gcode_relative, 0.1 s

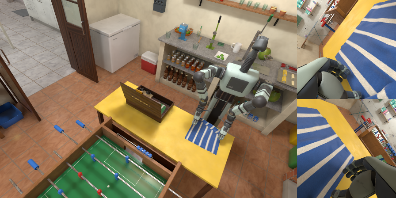R 413 -198 61, -1 0 -100, 100 -5 -1, 40, tips 13 13 105, 17 66 106, 3 65 105, -11 66 102. L 433 39 36, -1 1 -100, -100 9 1, 40, tips 13 -13 104, 18 -65 105, 3 -66 105, -11 -66 102. Base. Camera 1493 -278 1281, -65 -26 -71, -44 89 8

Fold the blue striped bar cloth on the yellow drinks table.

T1 G91 G1 X0.6 Y-0.6 Z-8.1 A0.0 B0.0 C0.0 S39.8
T2 G91 G1 X0.0 Y0.0 Z0.0 A0.0 B0.0 C0.0 S40.2
